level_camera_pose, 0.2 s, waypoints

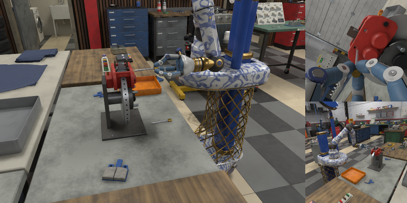R 16 286 847, -97 -1 -24, 0 100 -2, 5, tips 0 -10 146, 10 3 146, -8 8 145. Base. Camera 1318, 0 46 89, 100 1 0
R504571462403499476500600498005t500500500i500500500m500500500 B500500500

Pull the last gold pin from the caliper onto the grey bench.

R506574460403505476505600499014t500519489i475495484m515478486
